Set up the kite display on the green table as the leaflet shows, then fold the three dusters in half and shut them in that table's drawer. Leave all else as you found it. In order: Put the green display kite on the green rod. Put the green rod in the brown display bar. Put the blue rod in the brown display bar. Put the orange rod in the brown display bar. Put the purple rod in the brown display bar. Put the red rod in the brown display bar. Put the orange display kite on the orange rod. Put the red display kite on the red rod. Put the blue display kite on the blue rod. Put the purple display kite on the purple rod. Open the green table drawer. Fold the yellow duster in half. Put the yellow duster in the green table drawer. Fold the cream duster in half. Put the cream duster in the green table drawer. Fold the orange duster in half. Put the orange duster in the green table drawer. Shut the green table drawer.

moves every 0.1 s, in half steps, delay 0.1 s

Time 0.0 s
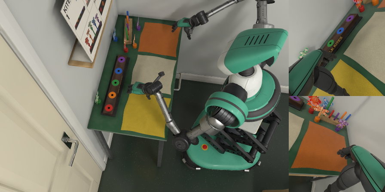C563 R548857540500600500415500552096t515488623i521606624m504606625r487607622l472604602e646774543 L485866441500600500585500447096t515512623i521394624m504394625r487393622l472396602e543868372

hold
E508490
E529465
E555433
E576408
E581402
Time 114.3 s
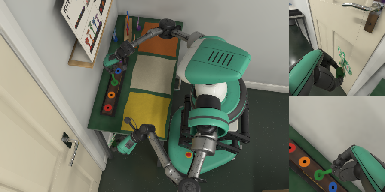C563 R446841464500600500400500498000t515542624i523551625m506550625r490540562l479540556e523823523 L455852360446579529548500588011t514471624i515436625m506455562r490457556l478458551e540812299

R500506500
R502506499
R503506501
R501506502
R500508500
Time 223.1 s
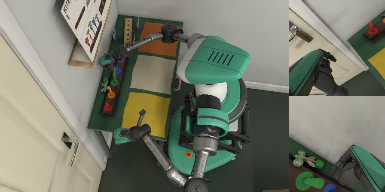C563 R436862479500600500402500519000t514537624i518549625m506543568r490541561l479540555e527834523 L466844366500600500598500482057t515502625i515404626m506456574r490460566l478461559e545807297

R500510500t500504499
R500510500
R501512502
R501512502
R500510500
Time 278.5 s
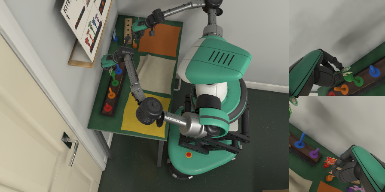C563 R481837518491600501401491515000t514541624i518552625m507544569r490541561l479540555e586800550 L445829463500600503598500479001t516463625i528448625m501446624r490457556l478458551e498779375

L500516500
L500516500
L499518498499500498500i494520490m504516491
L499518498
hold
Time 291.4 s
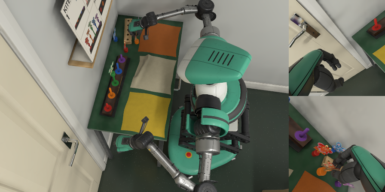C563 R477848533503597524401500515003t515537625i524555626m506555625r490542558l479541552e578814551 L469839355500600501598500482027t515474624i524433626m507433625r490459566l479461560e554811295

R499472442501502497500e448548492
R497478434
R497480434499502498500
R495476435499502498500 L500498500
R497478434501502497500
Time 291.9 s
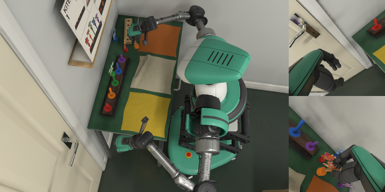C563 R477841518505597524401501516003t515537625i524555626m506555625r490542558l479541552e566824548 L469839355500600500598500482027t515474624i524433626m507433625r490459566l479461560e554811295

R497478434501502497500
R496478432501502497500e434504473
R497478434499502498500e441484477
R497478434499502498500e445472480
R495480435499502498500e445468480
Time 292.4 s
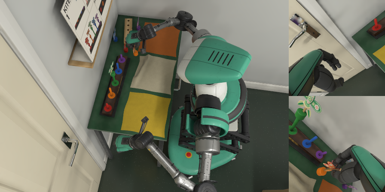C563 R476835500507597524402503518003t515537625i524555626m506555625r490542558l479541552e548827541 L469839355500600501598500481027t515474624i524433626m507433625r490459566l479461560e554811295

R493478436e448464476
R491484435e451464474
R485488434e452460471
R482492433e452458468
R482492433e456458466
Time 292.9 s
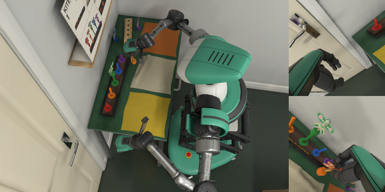C563 R474831483508597524402503519003t515537625i524555626m506555625r490542558l479541552e534818535 L469840355500600500598500482027t515474624i524433626m507433625r490459566l479461560e554811295

R482492433500500500500e459454464
R484492435e463450462
R484492435e464452461
R482490433e467450457
R482492433e470450455
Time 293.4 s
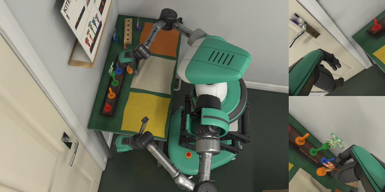C563 R469829465508597524402504519003t515537625i524555626m506555625r490542558l479541552e524805525 L469840355500600500598500482027t515474624i524433626m507433625r490459566l479461560e554811295

R482490433e475444452
R484492435e477446448
R482490436e483446449
R472494447e485456448
R457494461e484474451
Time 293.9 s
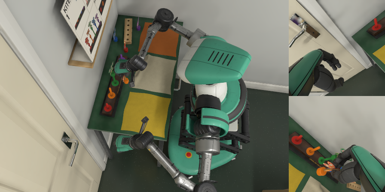C563 R464827448509597524402504519003t515537625i524555626m506555625r490542558l479541552e517791512 L469840355500600500598500482027t515474624i524433626m507433625r490459566l479461560e554811295

R444498474
R437502482
R434504489
R436504492
R448508499
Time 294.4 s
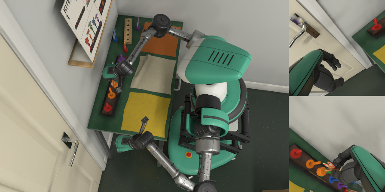C563 R448827442509597524402504519003t515537625i524555626m506555625r490542558l479541552e512789500 L469840355500600500598500482027t515474624i524433626m507433625r490459566l479461560e554811295

R463510504
R480506505
hold
hold
hold
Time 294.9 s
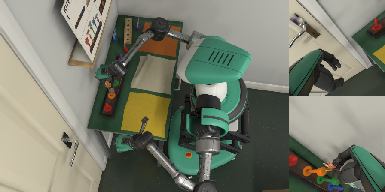C563 R441829442508597523402504519003t515537625i524555626m506555625r490542558l479541552e510790496 L469839355500600501598500481027t515474624i524433626m507433625r490459566l479461560e554811295

R503502501499500503500
R503504501
R503506501498502504500
R503506501498502504500
R504506500499500506500
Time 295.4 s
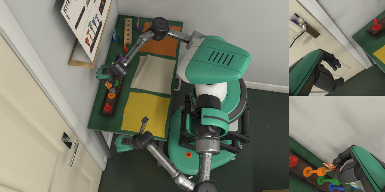C563 R441830442507597523402502520003t515537625i524555626m506555625r490542558l479541552e511791497 L469840355500600501598500482027t515474624i524433626m507433625r490459566l479461560e554811295

R504506500499500506500
R503506501
R501504502499500503500t500508497i499494498m500497499
hold
R502500499
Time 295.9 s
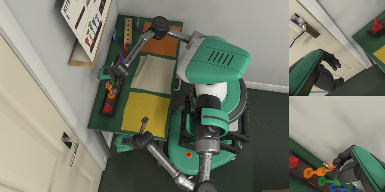C563 R442831442503598522402498520003t515537624i524554626m506556626r490542558l479541552e511792499 L469840355500600501598500482027t515474624i524433626m507433625r490459566l479461560e554811295

hold
hold
R498500501
hold
R497500502e501492497
R497500502
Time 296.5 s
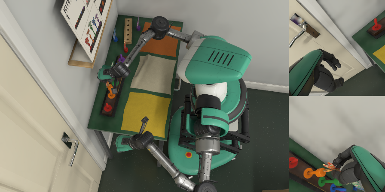C563 R442832442503598522402498520003t514537624i524554626m506556626r490542558l479541552e511792499 L469840355500600501598500482027t515474624i524433626m507433625r490459566l479461560e554811295

R497500502
hold
R498500501
Rt502508498m500495498
hold
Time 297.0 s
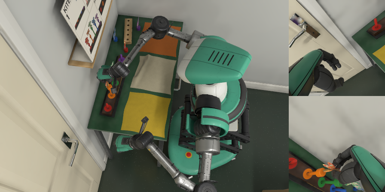C563 R441832443503598522402498520003t514537624i524554626m506556626r490542558l479541552e511791499 L469840355500600501598500481027t515474624i524433626m507433625r490459566l479461560e554811295

hold
R501500502
R501502502
R500504500
R500506500
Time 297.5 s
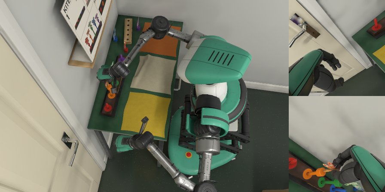C563 R441832443503598522402498520003t515536624i524554626m507555626r490542558l479541552e511791499 L469840355500600501598500481027t515474624i524433626m507433625r490459566l479461560e554811295

R500506500
R500506500
R502504499
R502504499
R500504500
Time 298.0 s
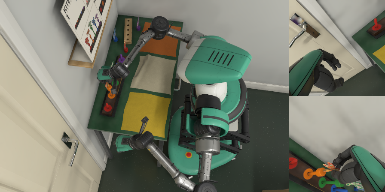C563 R441834443503598522402498520003t515536624i524554626m507555626r490542558l479541552e511792499 L469840355500600501598500482027t515474624i524433626m507433625r490459566l479461560e554811295

R500504500
hold
hold
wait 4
R502500499501502502500
R503500498502504503500
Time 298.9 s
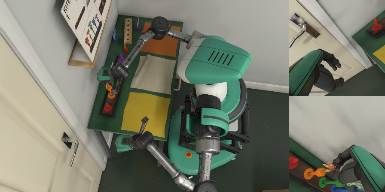C563 R441835443503598522402498520003t515536624i524554626m507555626r490542558l479541552e511793499 L469840355500600501598500482027t515474624i524433626m507433625r490459566l479461560e554811295

R503502498502504503500
R503502498502504503500t503509497
R503502498503506505500
R503502498
R503504498504504502500
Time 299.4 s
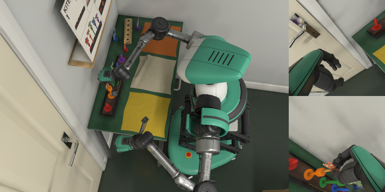C563 R441835442501597523403495523003t515536624i524554626m507555626r490542558l479541552e511793498 L469840355500600501598500482027t515474624i524433626m507433625r490459566l479461560e554811295

R502506499
R500506500
R500504500
hold
hold
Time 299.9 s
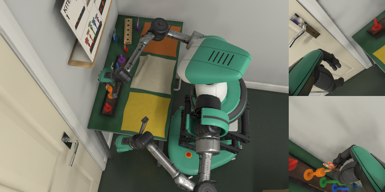C563 R442836442500597525403493525003t516536624i524554626m507555626r490542558l479541552e510793497 L469839355500600501598500481027t515474624i524433626m507433625r490459566l479461560e554811295

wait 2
Rt501504499i499497499m500498499
R500500500t500499500i500499500m500499500
Ri500501500m500501500
Rt500499500i500502500m500502500
Rt500499500i500503500m500503500
Rt500498500i500503500m500503500
Rt500492500i500510500m500509500r500500502l500499502
Rt500492500i500511500m500510500l501498503
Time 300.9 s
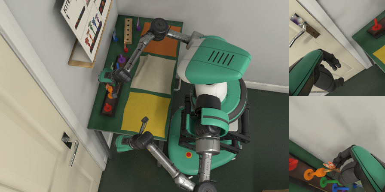C563 R442837442500597525403493525009t515534624i524557626m507558626r490542558l479541552e510793497 L469840355500600501598500482027t515474624i524433626m507433625r490459566l479461560e554811295

Rt500495500r500499506l500499505
Rt500498500
Rr500499505l500500503
R502490499i500500499
R501474497l500500502
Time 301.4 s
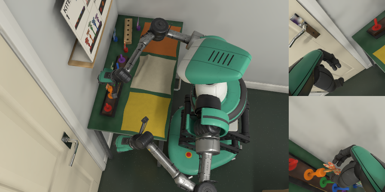C563 R442837442500597525403493525026t515526624i524568626m507568626r490541564l478539558e510793497 L469839355500600501598500482027t515474624i524433626m507433625r490459566l479461560e554811295

R504458495
R511444495
R529448498
R554466504e514476522
R571480508e518482536
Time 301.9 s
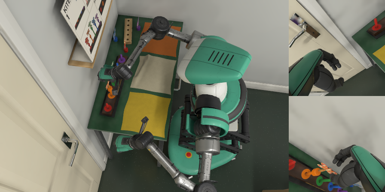C563 R445826441499597525403493525027t515526624i524567625m507568626r490540566l478539560e511789497 L469840355500600501598500482027t515474624i524433626m507433625r490459566l479461560e554811295

R576484509e519480535
R568488519e527474540
R551494537499496498500e533474550
R537506557500492496500
R527510570500490496500
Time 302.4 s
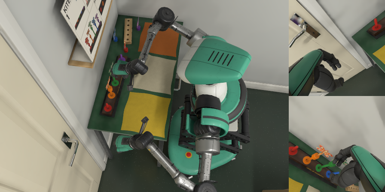C563 R461822444499597525403492524027t515526624i524567625m507568626r490540566l478539560e518783508 L469839355500600501598500481027t515474624i524433626m507433625r490459566l479461560e554811295

R522514574500490496500
R520514575501490497500
R520512575501490497500
R521512576500490496500e559518565
R520512575500490496500
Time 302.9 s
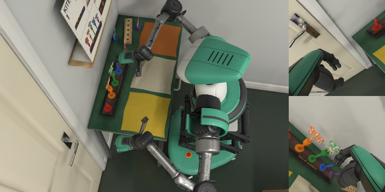C563 R468826465499597524401495515027t515526624i524567625m507568626r490540566l478539560e529788527 L469840355500600501598500481027t515474624i524433626m507433625r490459566l479461560e554811295

R520512575501490497500
R519514573501490497500
R516514575501490497500
R506518574499492498500
R493524572
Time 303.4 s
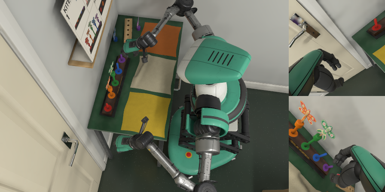C563 R473829484499597524400497505027t515526624i524567625m507568626r490540566l478539560e546795541 L469840355500600501598500481027t515474624i524433626m507433625r490459566l479461560e554811295

R482528570
R479528569
R480528571
R482526570
R482526570
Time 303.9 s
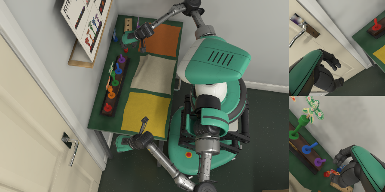C563 R469836503499597524400498504027t515526624i524567625m507568626r490540566l478539560e558802547 L469840355500600501598500482027t515474624i524433626m507433625r490459566l479461560e554811295

R482528570
R479528569
R477530566
R477530554
R478528537
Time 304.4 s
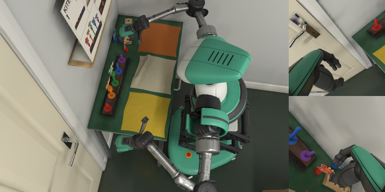C563 R464844522499597524400498504027t515526624i524567625m507568626r490540566l478539560e564805549 L469839355500600501598500481027t515474624i524433626m507433625r490459566l479461560e554811295

R485520521
hold
R498500501
hold
hold
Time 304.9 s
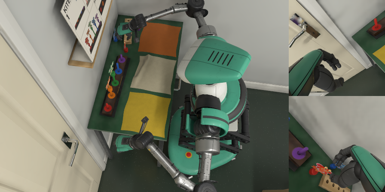C563 R460848527499597524400498504027t515526624i524567625m507568626r490540566l478539560e563806549 L469839355500600501598500482027t515474624i524433626m507433625r490459566l479461560e554811295

R501504497t500504500i500496500m500495499
R501510497
R500516500t500501500i500501501m500499500
R500520500t500505499i499499500m499498500r500500499l501500499
R500524500t500501500i500498500m500499500r499500500l501500500e500496500
R499524498t500503499i500497499
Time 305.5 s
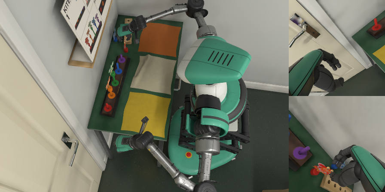C563 R460851527499597524400498504021t515530624i524566626m506564625r490540566l479539559e563807549 L469839355500600501598500481027t515474624i524433626m507433625r490459566l479461560e554811295

R499520498500500500500t500506499i500496499m500497499r500500498l500500498
R502524499t500499500i500500501m500501500r500500501l500499500
R500522500i500501501r500500501l500500501
R499522498m500502501
R499518498
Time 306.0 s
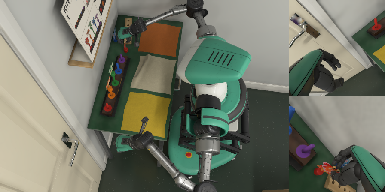C563 R460857527499597524400498504014t515533624i524563626m506562625r490540565l479539559e563807549 L469840355500600501598500481027t515474624i524433626m507433625r490459566l479461560e554811295

R500512500
R502506499
hold
hold
hold
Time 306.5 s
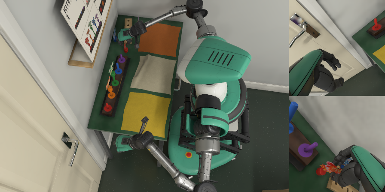C563 R460861526499597524400498504018t515530624i524563626m506564626r490540566l479539560e562808549 L469839355500600501598500481027t515474624i524433626m507433625r490459566l479461560e554811295

Rt500504501i500494500m500494500
hold
Rt500505500i500493499m500494499
Rt500506499i500493499m500494499
Rt500506500i500494500m500495500
Rt499500500i500495500m500498500
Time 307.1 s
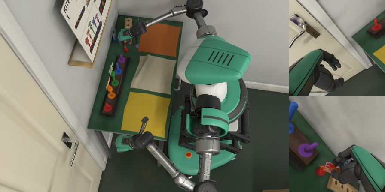C563 R460861526499597524400498504005t515535625i524555625m506556625r490540566l479539560e563808549 L469839355500600501598500482027t515474624i524433626m507433625r490459566l479461560e554811295

Rt500504498i499499499m500499499r500500499l500500499
Rt501509496i499499498m500498498r500500497l500500497
Rl501500497
Rt501509498i499497499m499496499r500500497
Rt501507499i499495499r500500497l501501498
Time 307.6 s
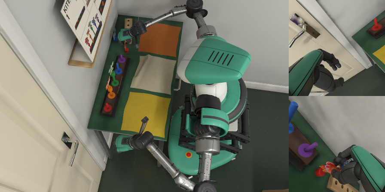C563 R460861526499597524400498504004t515537624i524555625m507556625r490540564l479539557e563808549 L469840355500600501598500481027t515474624i524433626m507433625r490459566l479461560e554811295

Rm499495498l501500498
Rr500500497l500500498
Rm500496498r500500497l500500498
hold
Rt501508497r500501498l500501498
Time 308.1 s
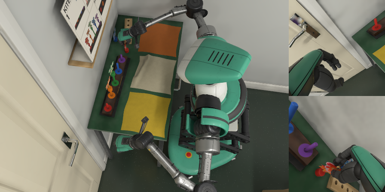C563 R460861526499597524400498504004t515536625i524554626m506555625r490540559l479540554e563808549 L469839355500600501598500482027t515474624i524433626m507433625r490459566l479461560e554811295

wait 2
R503484501r500501499
R509468499
R516452492
R524446485500502500500
R536458471500506500500
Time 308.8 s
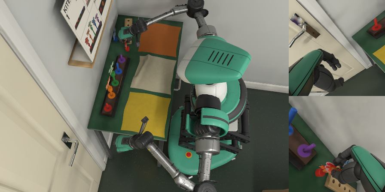C563 R461857526499597524400498504004t515536624i524554626m506555625r490542557l478541553e564807549 L469840355500600501598500481027t515474624i524433626m507433625r490459566l479461560e554811295

R547476457500508500500
R551486450500508500500
R549486446500508500500
R539486441500506500500
R527488437500506500500
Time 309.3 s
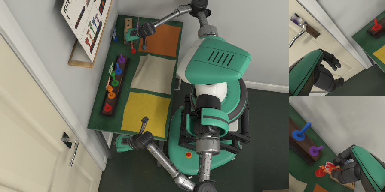C563 R472848516499597524400497509003t515536624i524554626m506555625r490542557l478541552e568806550 L469840355500600501598500482027t515474624i524433626m507433625r490459566l479461560e554811295

R512490432500504500500
R500488427500504500500e441478485
R496488425500504500500
R496486425
R496488425500502500500
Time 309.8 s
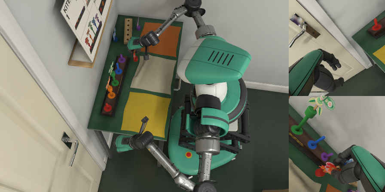C563 R476845497499597524401496514003t515536624i524554626m506555625r490542557l478541552e557803547 L469839355500600500598500482027t515474624i524433626m507433625r490459566l479461560e554811295

R497488427500504500500
R497488427500504500500
R496488425500504500500
R496488425e436480453
R496488425501502502500e440476448
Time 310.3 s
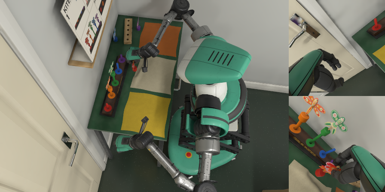C563 R475842479500597524401496517003t515536624i524554626m506555625r490542557l478541552e538799538 L469840355500600500598500482027t515474624i524433626m507433625r490459566l479461560e554811295

R493488427499504503500e444480447
R493488427
R491492428
R485490427
R484490428
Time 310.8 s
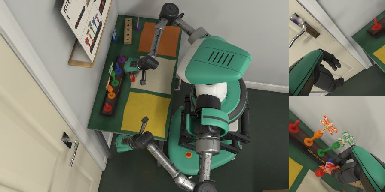C563 R473839457500597524402495519003t515536624i524554626m506555625r490542557l478541552e523794523 L469840355500600500598500482027t515474624i524433626m507433625r490459566l479461560e554811295

R484490428e462488434
R485490427e469476430
R485490427e477466432
R487490428e480470430
R485490430
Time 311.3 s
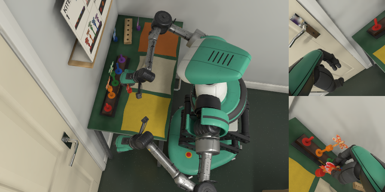C563 R469837438500597524402495519003t515536624i524554626m506555625r490542557l478541552e514789505 L469839355500600500598500482027t515474624i524433626m507433625r490459566l479461560e554811295

R483492431
R476492437
R457496456
R439500477
R429502487t500507498r500501500e495502465
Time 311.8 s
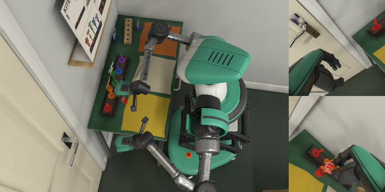C563 R464835422500597524402495519003t515536624i524554626m506555625r490542557l478541552e509788487 L469839355500600500598500482027t515474624i524433626m507433625r490459566l479461560e554811295

R425502492
R427504500
R431508507
R444508511
R459506513
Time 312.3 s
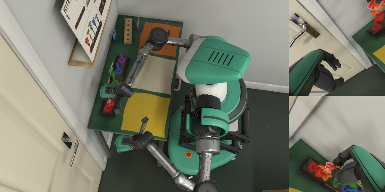C563 R445836419501597524402496519004t515536624i524554626m506555625r490542558l478541552e508791479 L469840355500600501598500482027t515474624i524433626m507433625r490459566l479461560e554811295

R479504511
hold
hold
hold
hold
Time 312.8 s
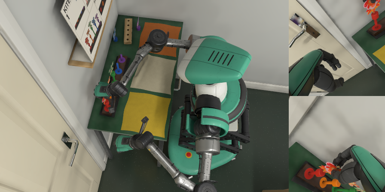C563 R438837421500597524402495519004t515536624i524554626m506555625r490542558l478541552e508792478 L469839355500600501598500481027t515474624i524433626m507433625r490459566l479461560e554811295

hold
R500500500
R500502500
R499506498
R499506498
R499506498
R500506500
